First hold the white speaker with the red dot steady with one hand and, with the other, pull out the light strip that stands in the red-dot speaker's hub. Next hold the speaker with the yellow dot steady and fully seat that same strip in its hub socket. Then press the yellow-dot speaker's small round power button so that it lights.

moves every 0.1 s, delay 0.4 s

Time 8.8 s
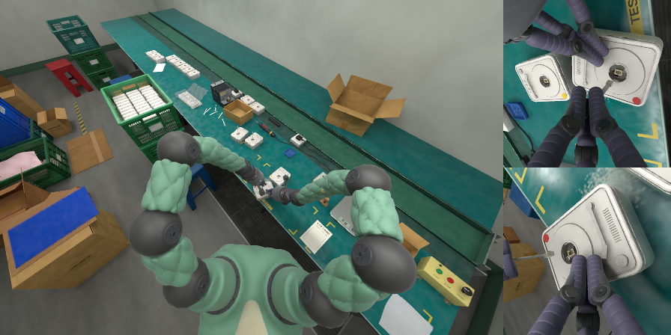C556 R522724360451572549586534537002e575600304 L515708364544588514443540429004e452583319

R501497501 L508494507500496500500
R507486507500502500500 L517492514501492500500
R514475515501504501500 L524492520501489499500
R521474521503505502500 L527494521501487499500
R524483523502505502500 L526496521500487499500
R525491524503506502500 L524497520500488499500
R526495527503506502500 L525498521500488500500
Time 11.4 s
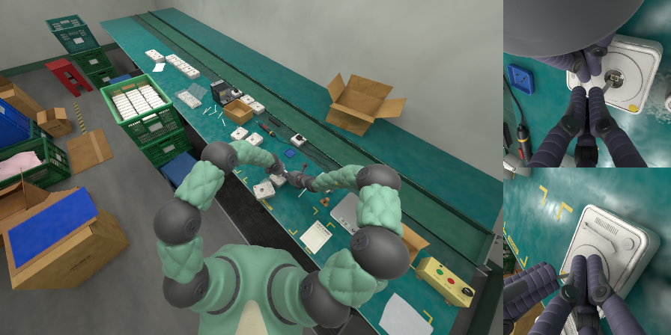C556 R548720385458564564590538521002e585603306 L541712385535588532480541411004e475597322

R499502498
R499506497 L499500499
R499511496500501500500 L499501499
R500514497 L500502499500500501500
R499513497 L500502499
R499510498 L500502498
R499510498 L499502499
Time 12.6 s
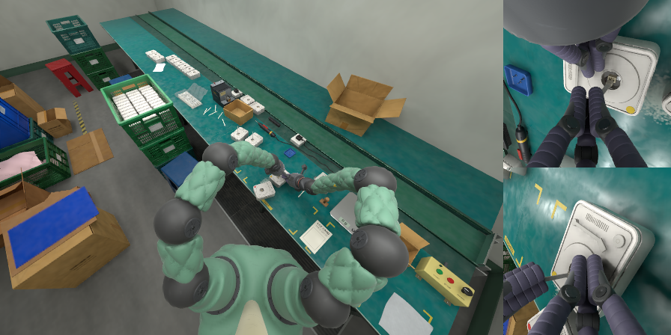C556 R548724386458563565590539521002e586608308 L541713386534588532479541411004e475598323

hold
hold
L500499500
L500499501
hold
hold
L500499500
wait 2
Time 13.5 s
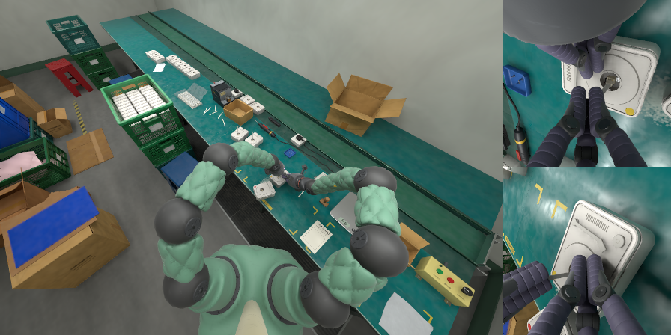C556 R548724386457562565590539521002e586608308 L541714386534588532479541411004e476599323

L500500499
L500502499
L500503499
L500502500
L500501500
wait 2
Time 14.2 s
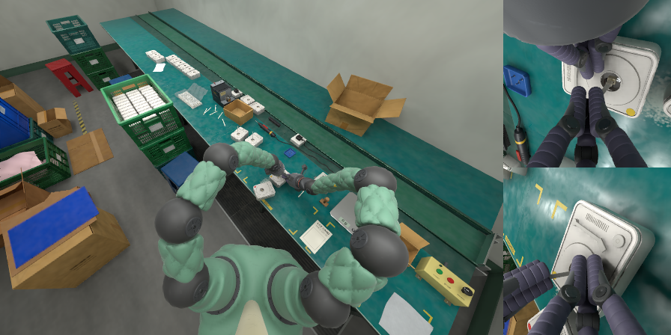C556 R548724386457562565590539521002e586608308 L542714386534588532479541411004e476599323

L500501501
hold
L500501502
hold
L500501502
L499499502
hold
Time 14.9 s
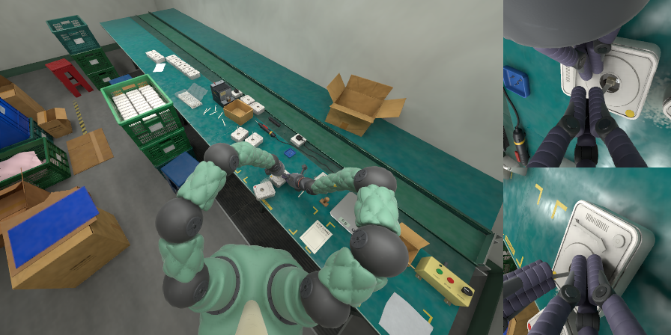C556 R548724386457562565590539521002e586608308 L542715386534588532479540411004e476600324

hold
hold
L500500500
L500502499
L500505499
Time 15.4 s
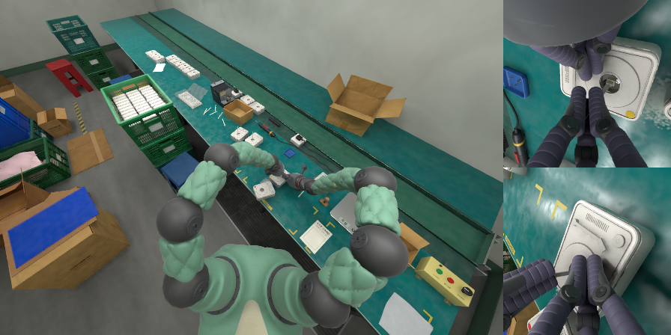C556 R548724386457562565590539521002e586608308 L541715387534588532479540411004e476600324

L500507499
hold
L500507499
L500504499
L500502499
L500501499
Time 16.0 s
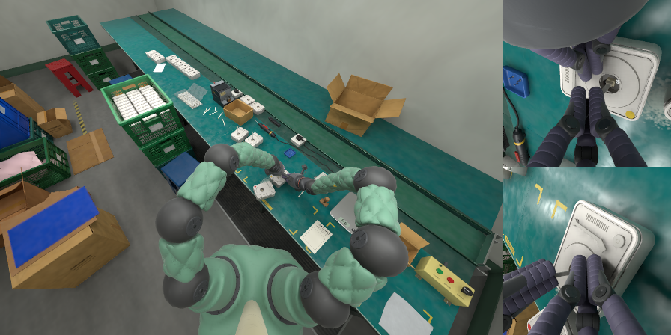C556 R548724386457562565590539521002e586608309 L542716387534588533479541411004e476600324

hold
hold
L500501499500500500523
hold
hold
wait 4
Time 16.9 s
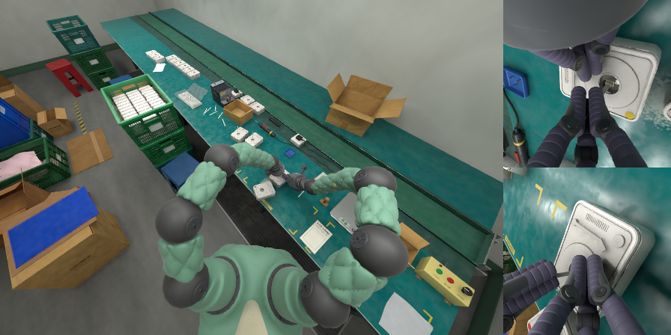C556 R548724386457563565590539521002e586608308 L542716386534588532479541411004e476600324

hold
R499509498 L499498500
R499503498 L498493498
R500497498498500498500 L495486496
R502488500496501495500 L491473491
R505480502493501491500 L485462485
R508480506491501487500 L474458476
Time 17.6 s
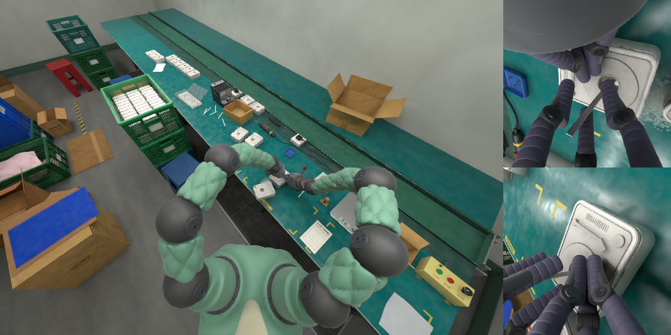C556 R548724386457563565590539521002e586608308 L542716386534588532479541411029e476601324

R510487508488501483500 L464462468500500500526
R511496510486501481500 L455469463499500500500
R512498512486502481500 L452475460499500500540
R511500510487502482500 L454479462499500500540
R510499509489502484500 L459484465499500500540
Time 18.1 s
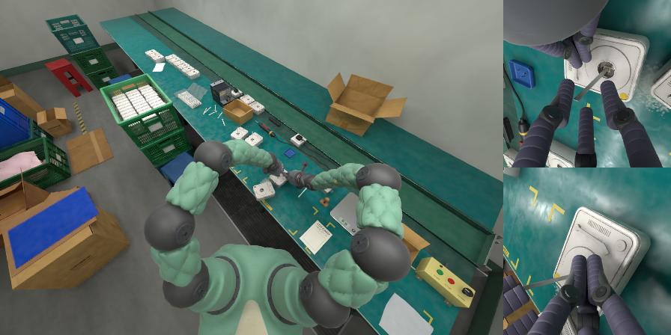C556 R549719386464570561593532518002e583600306 L537705381534588533479541411029e470590317

R507500506492501488500 L470488474500500501540
R505499504495501492500 L480492482500500501540
L489496490499500501533
R501498500499500498500 L495498495499500500500
R500499499
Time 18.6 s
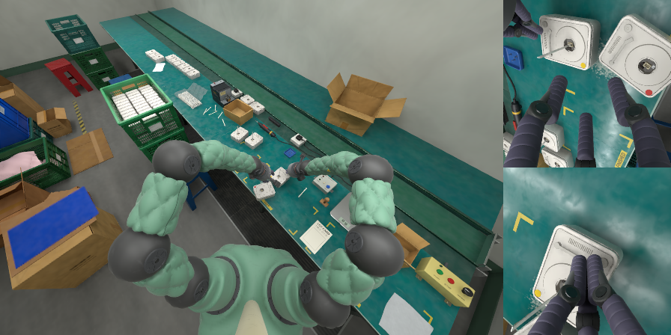C556 R555719390485588546599510512002e576596310 L519694366535588532479541411053e455577304

hold
hold
hold
hold
hold
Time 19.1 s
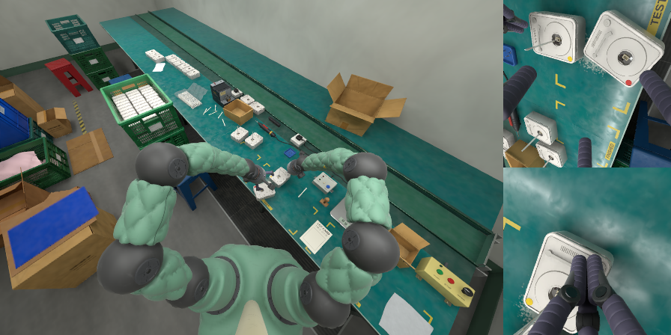C556 R556719392492591542599503511002e574596311 L513693362534588532479540411102e451574300

hold
hold
L499498498
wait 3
R499502498 L500499499
R500506498
R500511497
R500513498
R500512498
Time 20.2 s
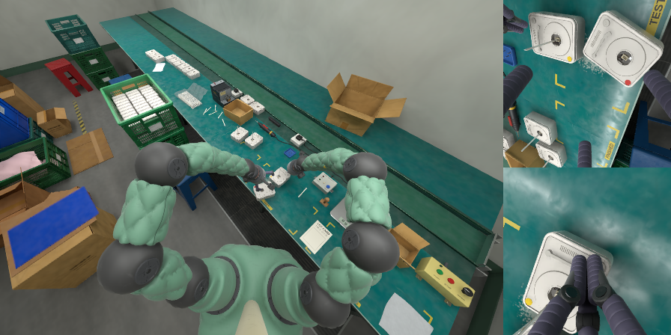C556 R556719391492591542599504511002e574597311 L513692362534588532479540411102e451574300

R500509498
R500507499
R500506499
R500501499
R500493498
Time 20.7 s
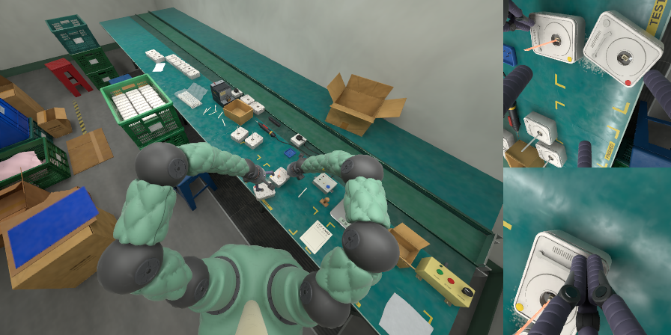C556 R556723391492591542599504511002e574600312 L513693362534588532479540411102e451574300

R502477495
R505460491
R509446484
R512441478500500500531
R515439475
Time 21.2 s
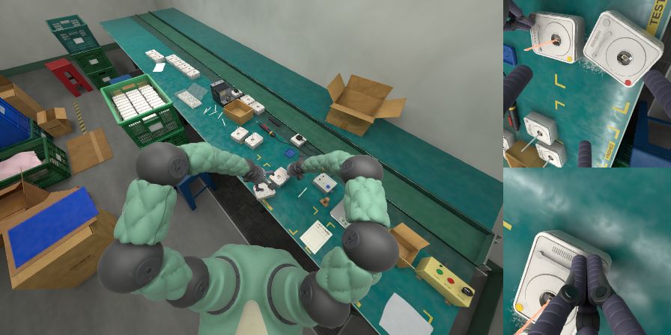C556 R556723391492591542599504511002e574600312 L513693362534588532479540411102e451574300

R516439475499500500540
R514445476499500500540
R511453479499500500540
R508465484500499500540
R505476489500500500540
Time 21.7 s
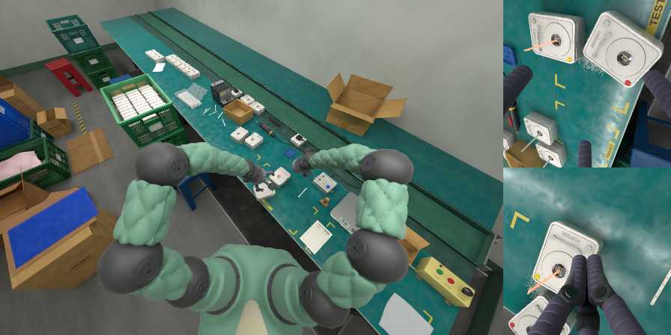C556 R561703385492590542599503511002e577582302 L513693362534588532479540411102e451574300

R502487494500500500540
R501493497500500500531
hold
hold
hold
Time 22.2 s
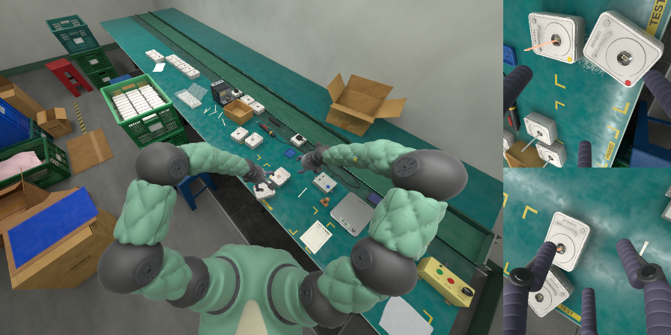C556 R566685377492590542599503511071e580568290 L513693362534588532479540411102e451574300

hold
hold
hold
hold
hold
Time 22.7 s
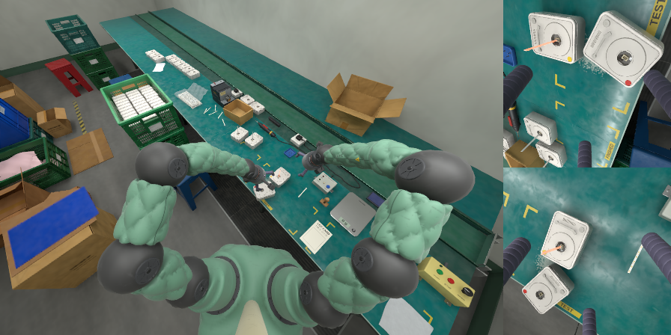C556 R566683377492590542599503511102e580567289 L513693362534588532479540411102e451574300

hold
hold
hold
hold
hold
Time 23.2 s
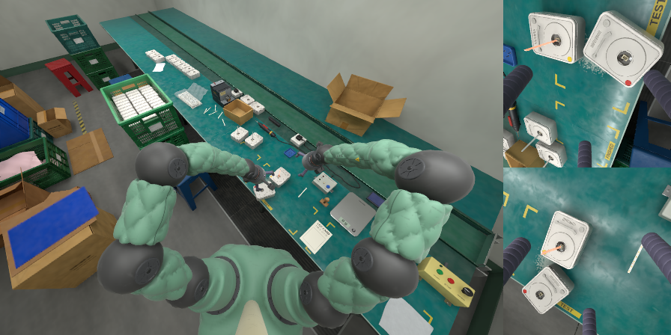C556 R566683377492590542599503511102e580567289 L513693362534588532479540411102e451574300

done
